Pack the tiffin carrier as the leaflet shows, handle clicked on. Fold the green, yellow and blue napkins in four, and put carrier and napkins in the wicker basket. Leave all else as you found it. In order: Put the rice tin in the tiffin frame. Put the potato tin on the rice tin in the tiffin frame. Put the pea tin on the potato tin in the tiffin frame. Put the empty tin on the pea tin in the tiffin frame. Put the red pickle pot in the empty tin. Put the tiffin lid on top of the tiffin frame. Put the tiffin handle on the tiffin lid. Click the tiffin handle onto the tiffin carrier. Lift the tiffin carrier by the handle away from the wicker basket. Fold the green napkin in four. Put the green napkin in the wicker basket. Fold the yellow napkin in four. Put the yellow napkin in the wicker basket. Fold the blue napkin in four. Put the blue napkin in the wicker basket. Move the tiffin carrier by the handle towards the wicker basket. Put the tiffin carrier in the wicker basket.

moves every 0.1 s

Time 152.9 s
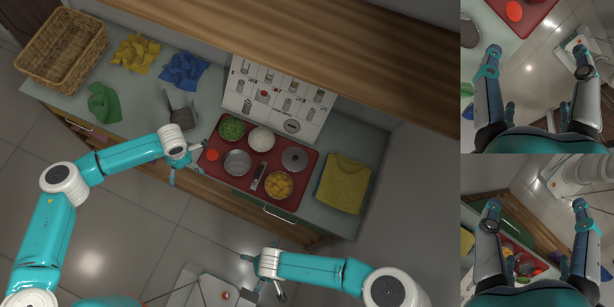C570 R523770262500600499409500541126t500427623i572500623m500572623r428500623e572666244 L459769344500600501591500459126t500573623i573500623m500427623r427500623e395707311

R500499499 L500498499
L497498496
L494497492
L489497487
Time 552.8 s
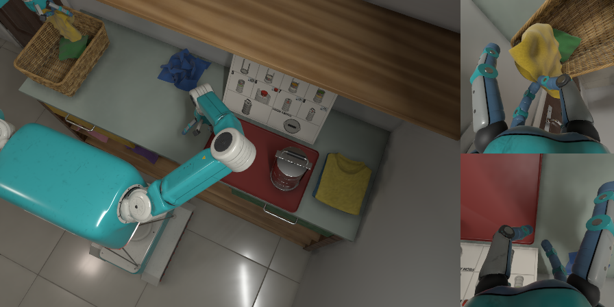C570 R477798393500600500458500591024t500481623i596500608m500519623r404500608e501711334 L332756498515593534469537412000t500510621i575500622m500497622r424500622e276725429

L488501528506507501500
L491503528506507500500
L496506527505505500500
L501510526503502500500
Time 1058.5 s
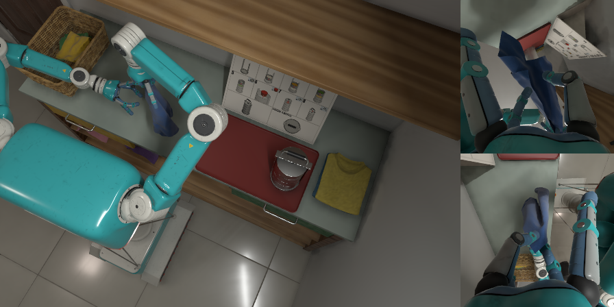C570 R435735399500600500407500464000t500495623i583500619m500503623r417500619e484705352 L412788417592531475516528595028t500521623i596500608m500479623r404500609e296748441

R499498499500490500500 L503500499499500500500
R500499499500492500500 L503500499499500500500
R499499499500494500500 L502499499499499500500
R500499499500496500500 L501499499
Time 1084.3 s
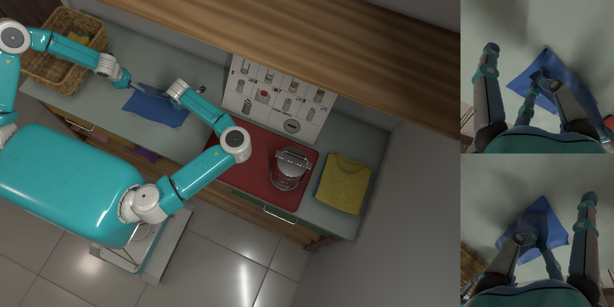C570 R450808422490594531459525412000t500496623i583500619m500503623r417500619e504748352 L395808444511597522541475588000t500507625i576500622m500496627r424500622e338706425

R498509488502501497500 L495508488503500499500e499505503
R497510488502501497500 L495510489503500499500e499507505
R497510488502501497500 L495510489503500499500e499508506
R498510489502500497500 L495510489503500499500e499508506
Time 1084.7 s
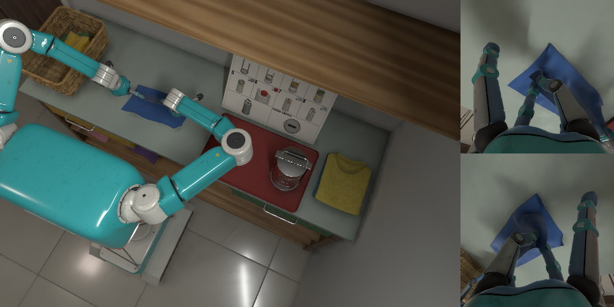C570 R449813417494594534460529413000t500496623i583500619m500503623r417500619e505750351 L394813439512596526540471587000t500507625i576500622m500496627r424500622e338709427

R498511489502500497500 L496510490503500499500e503507503
R498511490502501497500 L496511490503500499500
R498510491502501497500 L497510492503500499500
R499508493502501497500 L497507494502500499500
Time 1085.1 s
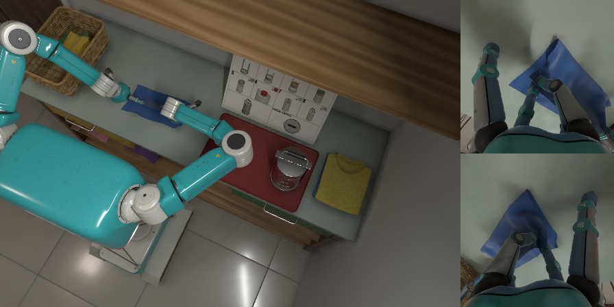C570 R448818414498593537460533414000t500496623i583500619m500504623r417500619e505753350 L393818436514594530540467586000t500507625i576500622m500496627r424500622e340711427

R499505495 L497506495502500499500
R500503496501501498500 L498504497
R501502497 L498501498
hold
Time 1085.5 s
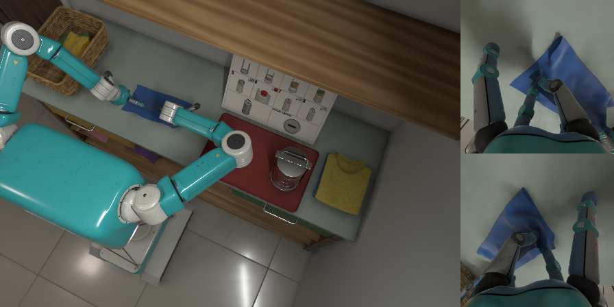C570 R448820413500592538460535415000t500496623i583500619m500504623r417500619e505754351 L392820434514594531540466585000t500507625i576500622m500496627r424500622e341713428

hold
hold
R501499499 L499500500
R500501499499500499500 L498501500
R500502498499501498500 L498502499
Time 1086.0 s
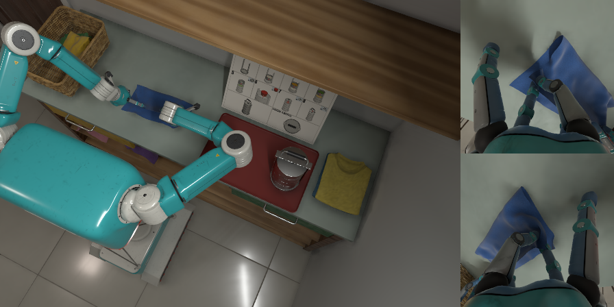C570 R447821412500593537461534415000t500496623i583500619m500504623r417500619e504754351 L392821434515594531540466585000t500507625i576500622m500496627r424500622e341713428

R500503498499501497500 L497503498501499500500
R499504497499501497500 L497504497
R499504497499501498500 L497504497
R499504496499501497500 L497504498500500500500
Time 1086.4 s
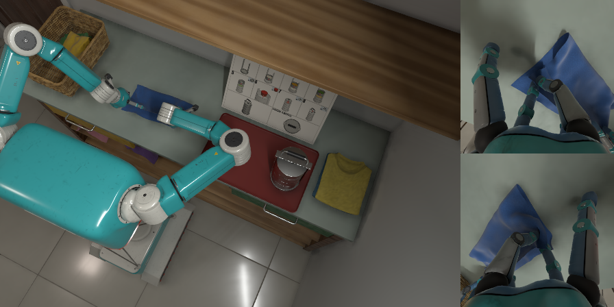C570 R447823411504593536461535415000t500496623i583500619m500504623r417500619e503755353 L392823433514594532539465585000t500507625i576500622m500496627r424500622e342715428

R500504497498501497500 L498504498e504503500
R500504497498501498500 L498504497
R500503497499501498500 L498503498
R500502498500501498500 L497502499
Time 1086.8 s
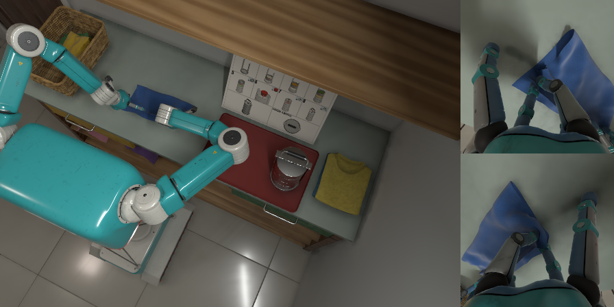C570 R446825410507594534461534414000t500496623i583500619m500504623r417500619e502756354 L391825432514594531539465585000t500507625i576500622m500496627r424500622e343716429

R500501499500501498500 L498501500
hold
L499499500
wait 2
Rt500522482i503500498m500468470r497500498 Lt500472478i502500499m500542464r498500499
Rt500508492i504500497m500485486r496500497 Lt500487489i510500495m500523483r490500495
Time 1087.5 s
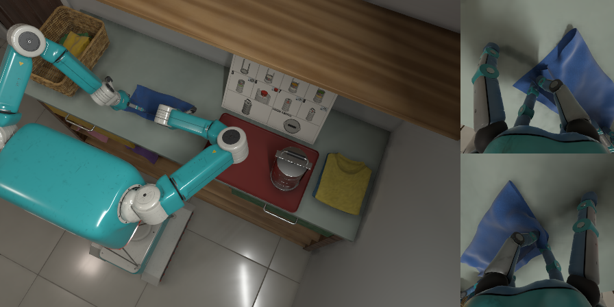C570 R446826410508594534461534415000t500496623i583500619m500504623r417500619e501757355 L391826432514594531539466585000t500507625i576500622m500496627r424500622e343717429

Rt500490499i509500494m500508498r491500494 Lt500507497i514500492m500498494r488500493
Rt500484501m500517500 Lt500514498i518500488m500483496r484500489
Rt500482502i508500494m500519501r492500494 Lt500516500m500481495r486500489
Rt500489502i505500496m500515502r495500496 Lt500512501i507500494r490500493
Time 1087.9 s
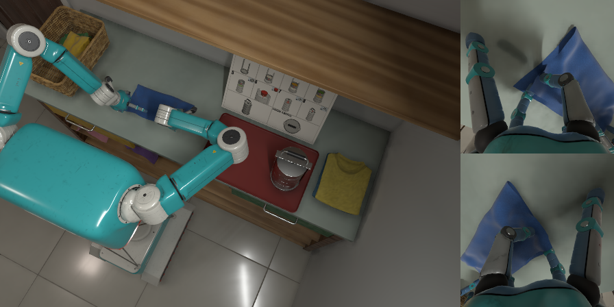C570 R446826410508594534461534415019t500482623i589500615m500515622r411500615e501757355 L391826432514594532539465585017t500518623i593500612m500487622r409500613e343717429

Rt500496500m500506501 Lt500504500i504500497m500491500
Rt500501500i503500497r497500497 Lt500499500m500498501
Rt500501500
Ri504500497r496500497 Lm500501501r499500499
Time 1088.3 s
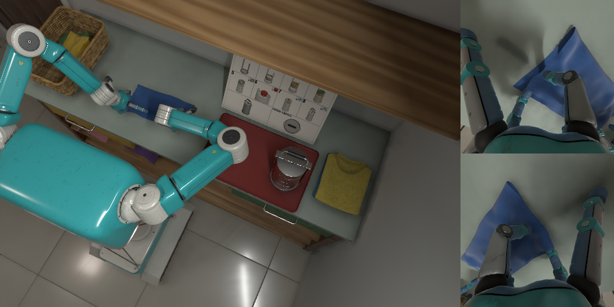C570 R446826410508594534461534415029t500479623i590500614m500521623r410500614e501757355 L391826432514594532539465585028t500521623i596500609m500479623r405500610e343717429

hold
Ri503500497r497500497 Lr498500498
Ri503500497r497500497
R499498498i503500497r497500497 L499498498
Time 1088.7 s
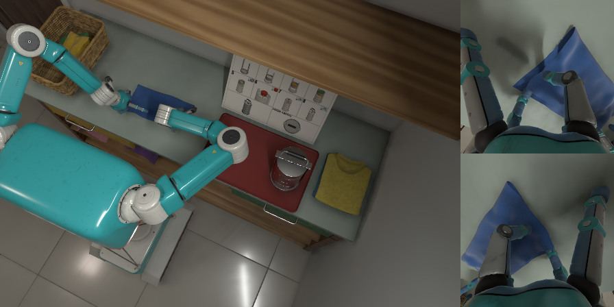C570 R446825410508594534461534415028t500479623i591500613m500521623r409500613e501757355 L391826432514594532539465585028t500521623i596500609m500479623r405500610e343717429

R499498496i506500495r494500495 L499498496
R498498494 L498498494
R497499491 L498499491
R497498490i502500498r498500498 L497498490
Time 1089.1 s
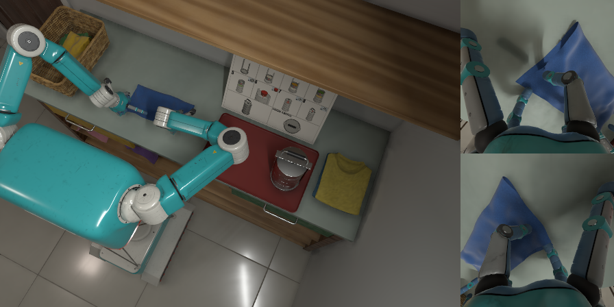C570 R445825407508594534461534415028t500479623i597500608m500521623r403500608e502757355 L390825430514594532539465585028t500521623i596500609m500479623r405500610e343716429

R497497490499500500500 L497497490499500500500
R497494491498501500500 L497494492
R499490493498501499500i501500499r499500499 L497490494498500501500
R500488495497501498500i502500498r498500498 L497488497497500501500e497488494
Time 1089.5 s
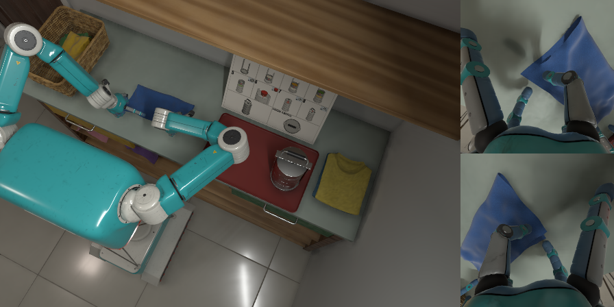C570 R445823404509594531460532414028t500479623i595500610m500521623r405500610e502755354 L389823427514595529539468586028t500521623i596500609m500479623r405500610e342715428

R500487496496501498500 L497487498497500501500e496487494
R500487497496502499500 L496487500498500502500
R502488498496503500500 L496488501497500502500
R504489499496503501500 L496489502497500501500
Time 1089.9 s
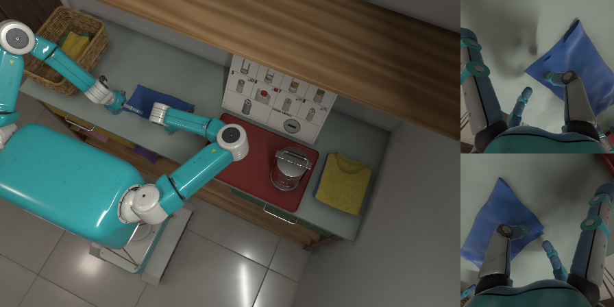C570 R445818403511596525458527414028t500479623i595500610m500521623r405500610e501752355 L387818427511596525540472587028t500521623i596500609m500479623r405500610e340709426

R504489499497503501500 L496489503497500501500
R504489499497504502500 L495489504497500502500
R505489499497504502500 L495489504497500502500
R505489500497504502500 L495490504497500501500
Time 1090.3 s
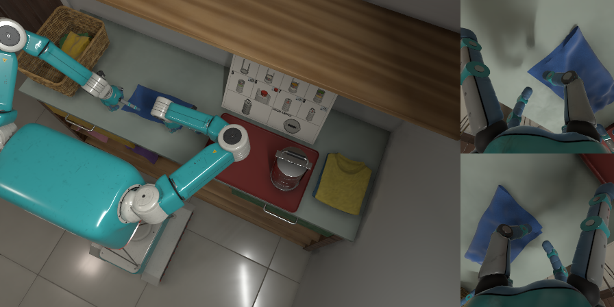C570 R448814403510597520452522415028t500479623i595500610m500521623r405500610e502749354 L385814429509597521541477588028t500521623i596500609m500479623r405500610e335707427

R505490499497504502500 L495490504496500501500
R505490499497504503500 L495489504496500502500
R505490499497504503500 L495490504497500502500
R505490499498504502500 L496491503497500501500
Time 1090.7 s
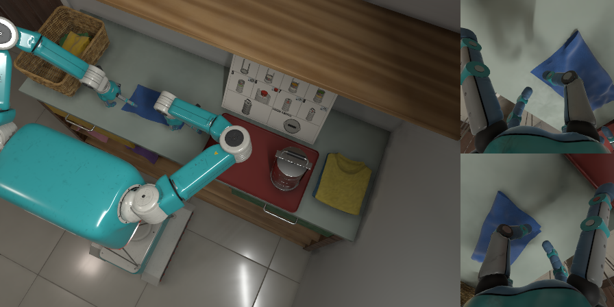C570 R450810403507599515447516417028t500479623i595500610m500521623r405500610e503747352 L383810431507599516541483590028t500521623i596500609m500479623r405500610e329706428

R504491499498503501500 L496492503497500501500
R503493499498502501500 L497493502498500501500
R502495500499502501500 L498494501
R501496500 L498496501
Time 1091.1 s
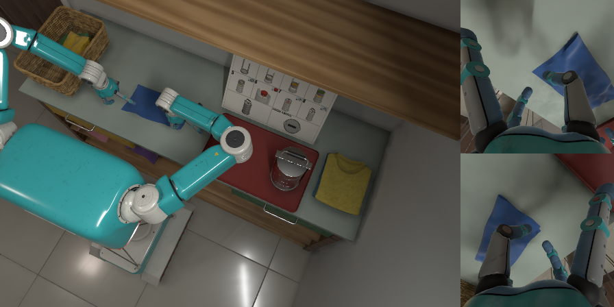C570 R451808403506599513443514419028t500479623i595500610m500521623r405500610e504745351 L382808432506599513541485590028t500521623i596500609m500479623r405500610e326706428

L499498500499500500500
R500499499
hold
R500499499499500500500
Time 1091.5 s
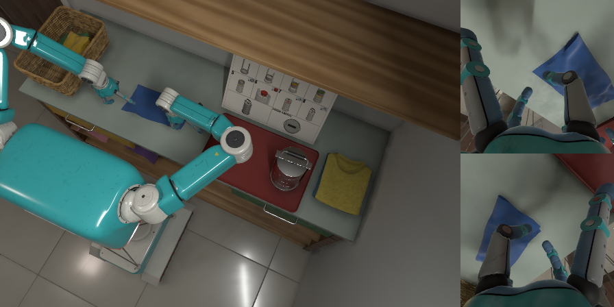C570 R451808403506599513443514419028t500479623i595500610m500521623r405500610e504745351 L382808432506599512541486590028t500521623i596500609m500479623r405500610e325706429

hold
R499498499500500500500
hold
L499498499
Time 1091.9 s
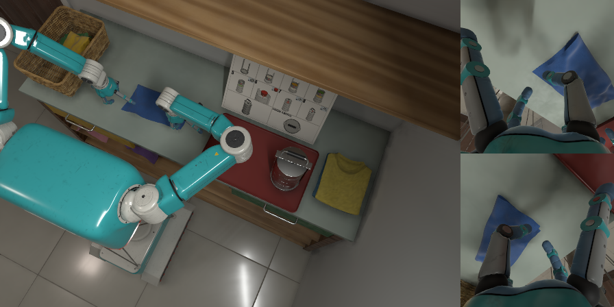C570 R451808402506599512443513419028t500479623i595500610m500521623r405500610e504745351 L382808432506599512541486590028t500521623i596500609m500479623r405500610e325706429

R497499501500502500500 L498497500
R495499503500504501500 L496495501e498496497
R492499505499506501500e494499509 L493493502
R489498507499509501500e490498513 L491492503
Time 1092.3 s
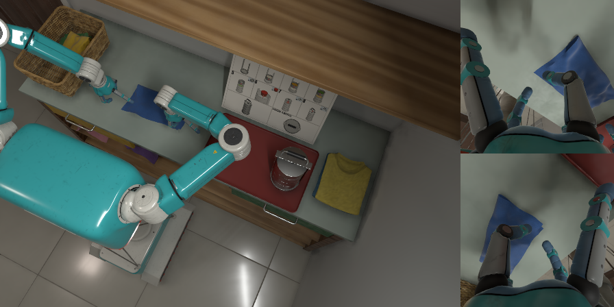C570 R449808404505599511437512423028t500479623i595500610m500521623r405500610e503745353 L380806433506599512541486590028t500521623i596500609m500479623r405500610e323705428

R487498508499510501500e489499514 L489491504
R486499509499511501500 L489490505
R486499509498511502500 L489489505
R486499509498511502500 L488489505
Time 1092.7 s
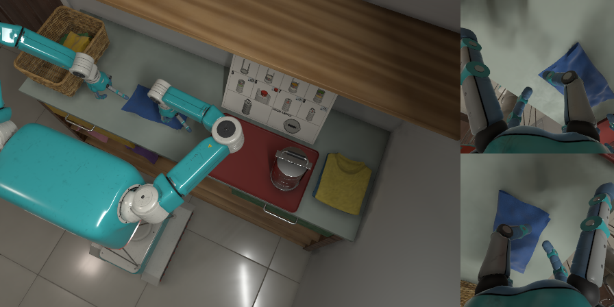C570 R443808408505600507425508434028t500479623i595500610m500521623r405500610e498746359 L375802435506599512541486590028t500521623i596500609m500479623r405500610e317703427

R486498510499511501500 L488490504
R486498510499511501500 L489490504
R486498509499511502500 L489489505
R486499509499512502500 L489489505
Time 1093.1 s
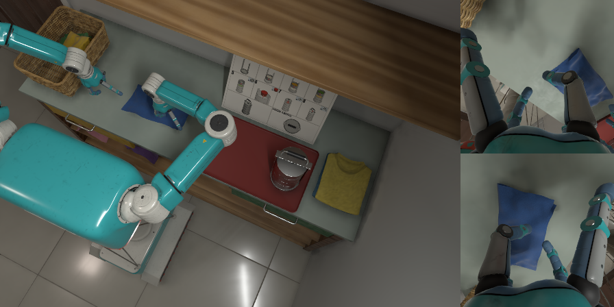C570 R437808413503600505415505447028t500479623i595500610m500521623r405500610e492747365 L371798438506599512541486590028t500521623i596500609m500479623r405500610e310702426

R486499509499512501500 L489490505
R486499509499511501500 L488490505
R486499509499511502500 L488490504
R486499509499511502500 L489489504e484502498
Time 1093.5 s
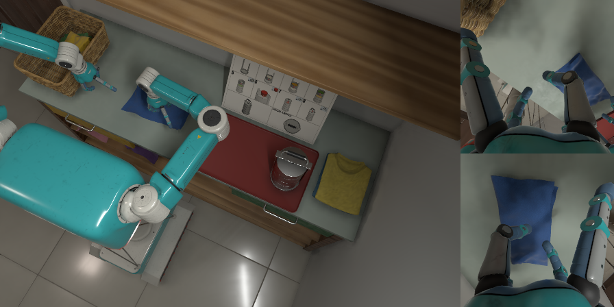C570 R431808417502600502407502463028t500479623i595500610m500521623r405500610e486748370 L366794440506599512541486590028t500521623i596500609m500479623r405500610e303702425

R486499509499511501500 L490490504e483505500
R486500510499511501500 L490491504e484506500
R486502509499511501500 L490492504e487504499
R486503508500511500500 L491493503e489502498
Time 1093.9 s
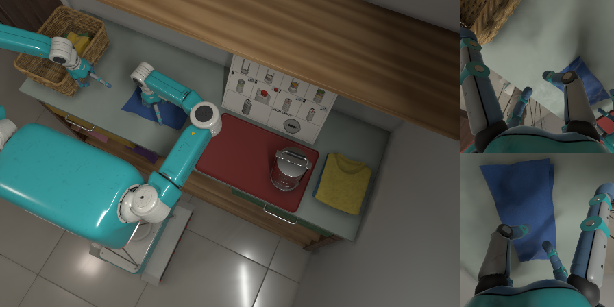C570 R425809422501600500402501479028t500479623i595500610m500521623r405500610e480749374 L362791442506599512541486590028t500521623i596500609m500479623r405500610e296703425

R486504509500511500500 L492494502
R486505509500512500500 L492494502
R486506509500512499500 L493494503
R485505509501511499500 L493494503
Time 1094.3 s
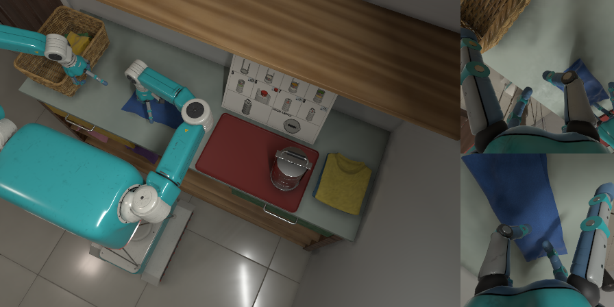C570 R419812426502600499400502496028t500479623i595500610m500521623r405500610e473751378 L358789444506599512541486590028t500521623i596500609m500479623r405500610e292704424

R485505508501511499500 L492494502
R485505508500511499500 L492494502
R485505509500511499500e480500507 L493495502
R486505509501512499500 L493495502
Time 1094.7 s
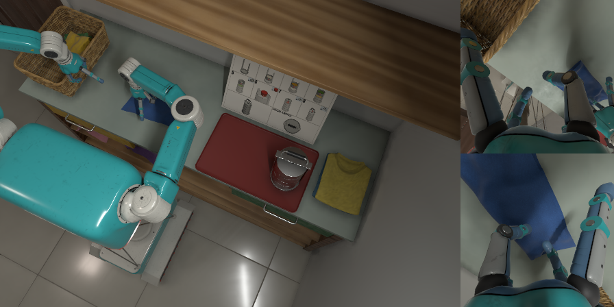C570 R412814430503600499401503513028t500479623i595500610m500521623r405500610e465752382 L355787445506599512541486590028t500521623i596500609m500479623r405500610e288704423

R486505509501512500500 L493494502
R486505508500511500500 L493494502
R485505509500511499500 L492495503
R486505509501511499500 L492495503
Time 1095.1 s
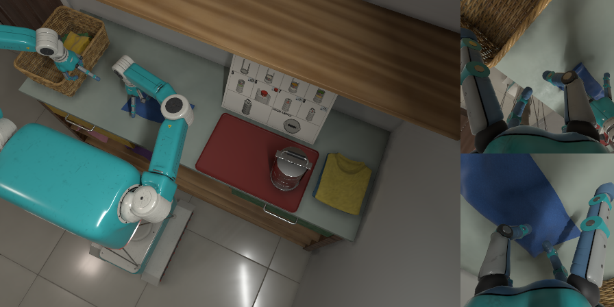C570 R406817434504600498405504530028t500479623i595500610m500521623r405500610e456754384 L352785447506599512541486590028t500521623i596500609m500479623r405500610e285705422

R488504507501510499500 L494495502
R490503506500508500500 L495495501
R492502504500506500500 L496496501e494506500
R494501503500504500500 L497497501e494507502
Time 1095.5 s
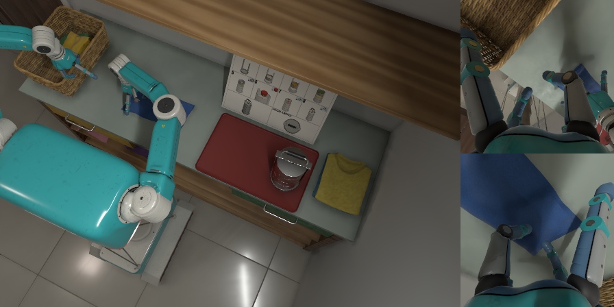C570 R402819437504600498409505541028t500479623i595500610m500521623r405500610e449756385 L350784448506599512541486590028t500521623i596500609m500479623r405500610e282706421

R497500501 Le497504502
R499499500501501500500
hold
hold
Rt500508500
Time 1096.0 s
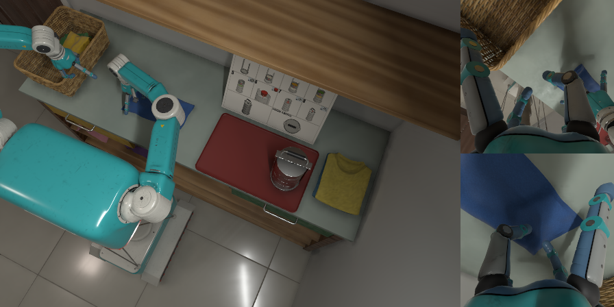C570 R402819437504600498409504542028t500479623i595500610m500521623r405500610e448756385 L350784448506599512541486590028t500521623i596500609m500479623r405500610e281707421

Rt500511500
Rt500511500
hold
hold
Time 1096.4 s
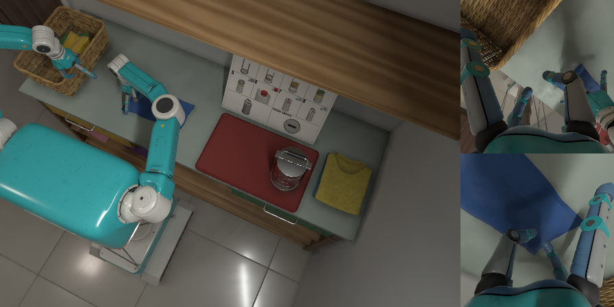C570 R402819437504600498409504542017t500490623i595500610m500521623r405500610e448756385 L350784448506599512541486590028t500521623i596500609m500479623r405500610e281707421

hold
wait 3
Rm500510500
Rm500511501
Rm500511501
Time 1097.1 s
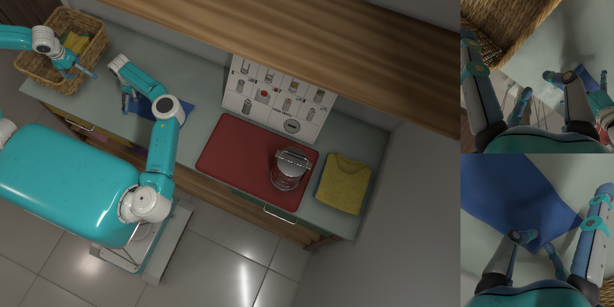C570 R402819437504600498409504542024t500491623i595500610m500529623r405500610e448756385 L350784448506599512541486590028t500521623i596500609m500479623r405500610e281707421

Rm500512501
Rm500512500
Rm500511500
Rm500510499
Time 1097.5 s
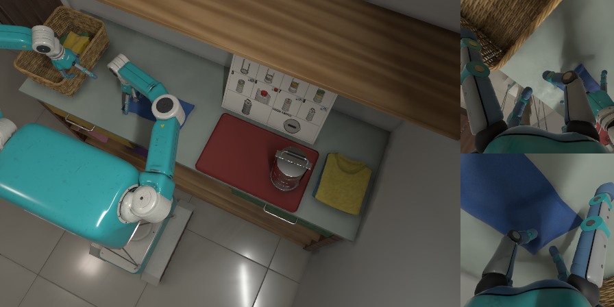C570 R402819437504600498409504542036t500491623i595500610m500541624r405500610e448756385 L350784448506599512541486590028t500521623i596500609m500479623r405500610e281707421

hold
hold
hold
hold
R499500499
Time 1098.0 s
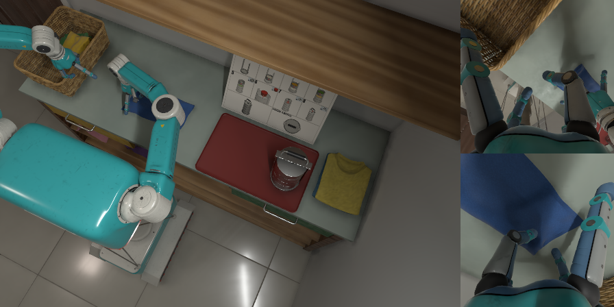C570 R402819437504600498409504542041t500491623i595500610m500546623r405500610e448756385 L350784448506599512541486590028t500521623i596500609m500479623r405500610e281707421

R499501499
R499503500
R500505500
R499506499
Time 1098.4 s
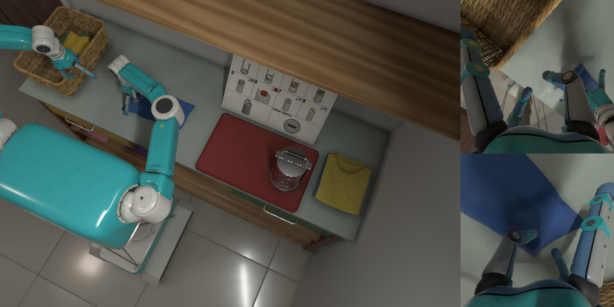C570 R402822437504600498409505542041t500491623i595500610m500546623r405500610e448757385 L350784448506599512541486590028t500521623i596500609m500479623r405500610e281707421

R499507499500499500500
R499507500
R499507500
R499506500
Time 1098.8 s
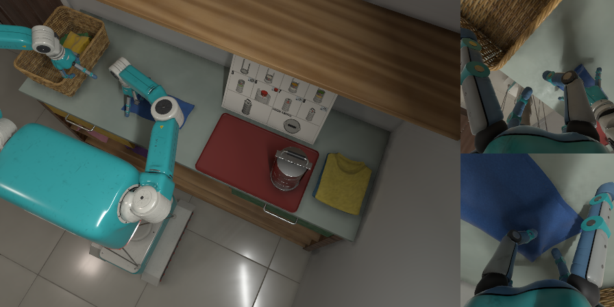C570 R401825438504600498409505541041t500491623i595500609m500546623r405500609e447759385 L350784448506599512541486590028t500521623i596500609m500479623r405500610e281707421

R500506499
R500506499
R500505499
R499503499
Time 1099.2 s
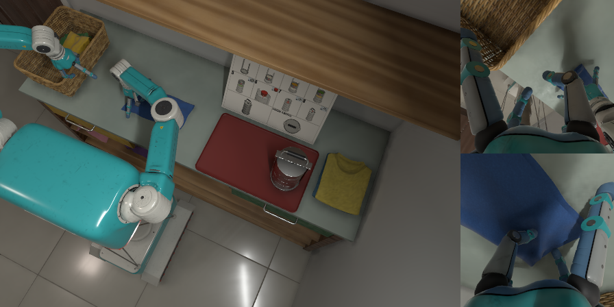C570 R401828438504600499409504541041t500491623i595500609m500546623r405500609e446761385 L350784448506599512541486590028t500521623i596500609m500479623r405500610e281707421

R500503499
hold
hold
Rm500491501
Rm500490501
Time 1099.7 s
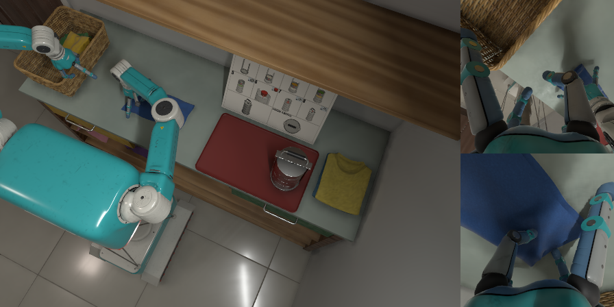C570 R401828438503600499409503541040t500491623i595500609m500545622r405500609e447761385 L350784448506599512541486590028t500521623i596500609m500479623r405500610e281707421

Rm500489501
Rm500489501
Rm500489500
hold
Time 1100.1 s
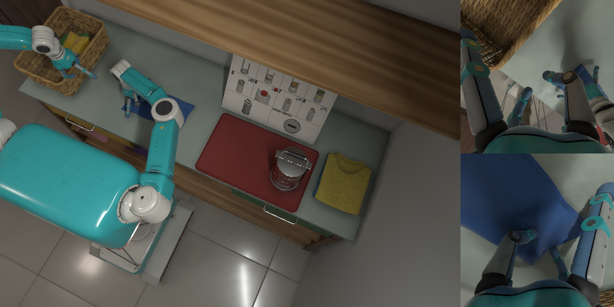C570 R401828438503600499409503541035t500491623i595500609m500540623r405500609e447761385 L350784448506599512541486590028t500521623i596500609m500479623r405500610e281707421

hold
hold
hold
Rm500491501
Rm500493502
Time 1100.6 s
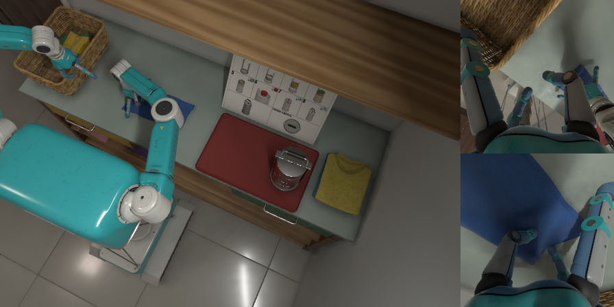C570 R401828438503600499409503541030t500491623i595500609m500535623r405500609e447761385 L350784448506599512541486590028t500521623i596500609m500479623r405500610e281707421

Rm500493502
Rm500492501
Rm500490500
Rm500490500
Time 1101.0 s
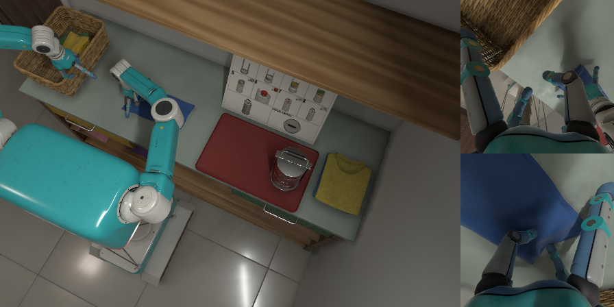C570 R401827438503600499409503541026t500491623i595500609m500531624r405500609e447761385 L350784448506599512541486590028t500521623i596500609m500479623r405500610e281707421

Rm500490500
Rm500490499
Rm500490499
hold
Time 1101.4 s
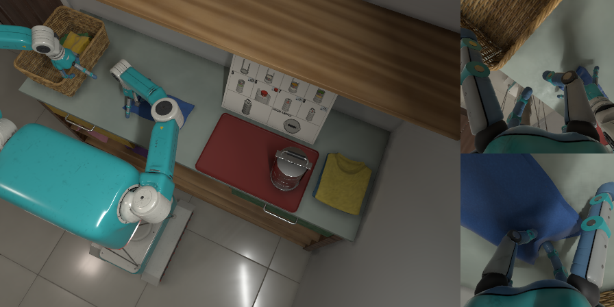C570 R401828438503600499409503541017t500491623i595500609m500522623r405500609e447761385 L350784448506599512541486590028t500521623i596500609m500479623r405500610e281707421

hold
hold
hold
R501501499499500498500
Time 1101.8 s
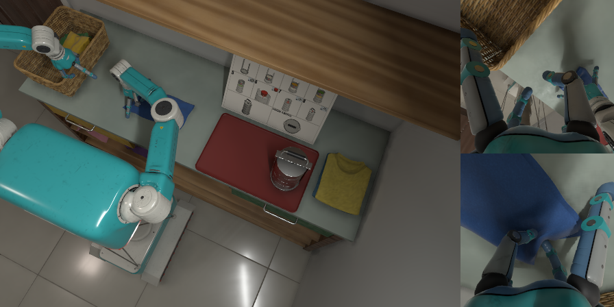C570 R401828438504600499409504541014t500491623i595500609m500519623r405500609e446761385 L350784448506599512541486590028t500521623i596500609m500479623r405500610e281707421

hold
R501501499499500498500
R501501499498500497500
hold
